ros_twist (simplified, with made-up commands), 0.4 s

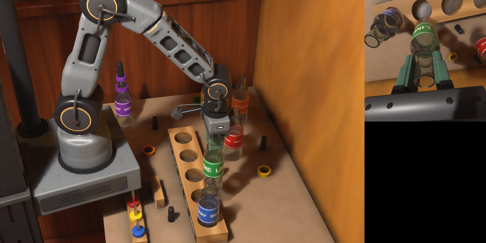R 379 -137 248, 0 0 -100, 21 98 0, 26. Base. Camera -97 -1098 1178, 29 72 -63, 93 -37 0

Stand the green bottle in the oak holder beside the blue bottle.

twist: {linear: {x: -0.063, y: 0.004, z: -0.057}, angular: {x: 0.00, y: 0.00, z: -0.01}}
gripper: {position: 0.000}
cmd_vel: {linear: {x: 0.000, y: 0.000}, angular: {z: 0.000}}
